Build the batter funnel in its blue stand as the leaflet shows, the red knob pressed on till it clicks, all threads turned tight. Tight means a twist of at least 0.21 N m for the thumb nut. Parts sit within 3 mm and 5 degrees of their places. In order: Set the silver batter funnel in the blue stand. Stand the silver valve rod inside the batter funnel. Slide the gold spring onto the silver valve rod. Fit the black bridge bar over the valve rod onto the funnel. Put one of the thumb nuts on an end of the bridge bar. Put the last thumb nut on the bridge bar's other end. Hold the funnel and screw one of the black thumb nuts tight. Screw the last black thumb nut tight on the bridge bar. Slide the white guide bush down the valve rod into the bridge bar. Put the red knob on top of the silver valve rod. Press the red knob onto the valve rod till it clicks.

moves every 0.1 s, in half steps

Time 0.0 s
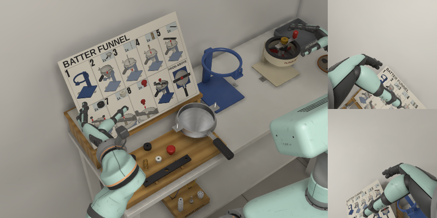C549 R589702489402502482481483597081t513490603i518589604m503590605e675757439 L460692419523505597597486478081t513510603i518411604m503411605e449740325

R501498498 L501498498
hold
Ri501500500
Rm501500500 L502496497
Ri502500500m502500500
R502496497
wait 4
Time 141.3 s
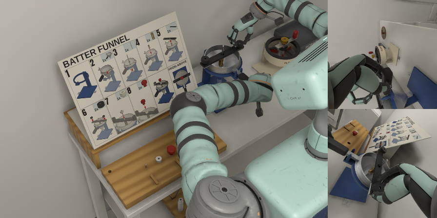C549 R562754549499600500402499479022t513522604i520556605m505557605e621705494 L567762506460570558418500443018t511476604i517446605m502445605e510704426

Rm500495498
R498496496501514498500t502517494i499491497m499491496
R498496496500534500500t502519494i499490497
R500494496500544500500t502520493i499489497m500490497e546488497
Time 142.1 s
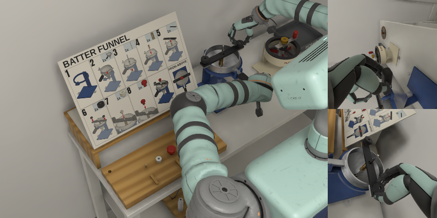C549 R561754549500600500404500529019t508523604i521553605m506556605e634701492 L567762506460570558418500443018t511476604i517446605m502445605e510704426

R499494497500544500500t509521493
R499496497500544500500
R499494497502544501500
R501494498502530501500
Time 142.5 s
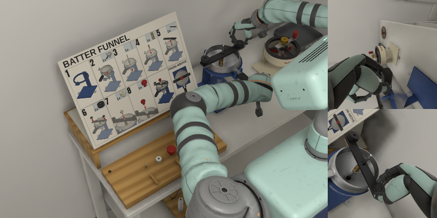C549 R561754548500600500418500558018t510523604i520552604m506556605e638696492 L567762506460570559418500443018t511476604i517446605m502445605e510704426

R501494498500512500500t509521493i498494498m499490496
hold
hold
R499496497500500500500
hold
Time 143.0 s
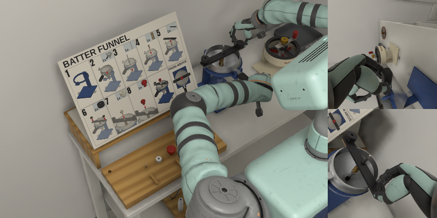C549 R561754548500600500420500559018t510523604i520552604m506556605e638696492 L567762506460571559418500443018t511476604i517446605m502445605e510704426

hold
Rt510520493m499489496
Rt507515496i499495499m499492498
Rt502504499i500499499m500498499
Rt499499500i500501500m500501500
Rt499499500i500502500m500501500
Rt499499500i500502500m500502500
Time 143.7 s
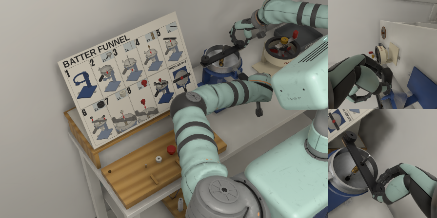C549 R561754548500600500420500560022t511521604i520553604m505557605e638696492 L567762506460571559418500443018t511476604i517446605m502445605e510704426

Rt500498500i500503500m500503500
Rt500497500i500504500m500504500
Ri500503500m500501500
Ri500503500
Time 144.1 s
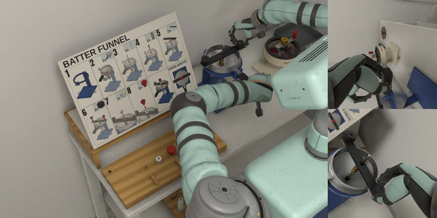C549 R561754548500600500420500560028t511518604i520558604m505560605e638696492 L567762506460571559418500443018t511476604i517446605m502445605e510704426

Rt501499500i500503501m500500501
Ri500503501m500501500
R499496497t502500500m500501500
R501496498i500501500
R501496498500502500500i500501500
hold
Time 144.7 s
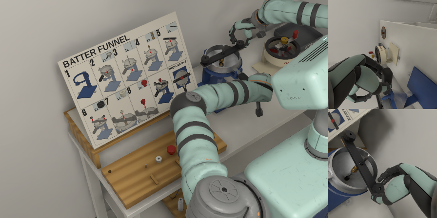C549 R561754549500600500420500560030t512518604i520561605m505561605e638696492 L567762506460571559418500443018t511476604i517446605m502445605e510704426

hold
R500496496500468500500
R500496496500436500500
R499496497500426500500
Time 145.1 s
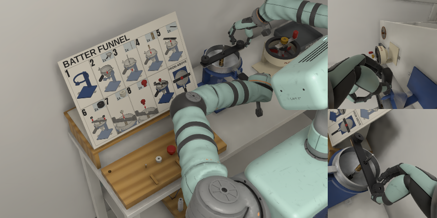C549 R562754549500600500408500540030t513518604i520561605m505561605e636699492 L567762506460571559418500443018t511476604i517446605m502445605e510704426

R499496497502424501500t500502500i500497500m500497500
R499496497502426501500t500504500i500495500m500495500 Lt503476491i500517493
R499496495501432498500i500495500
R498496492501456498500t500499500i500495500m500495500
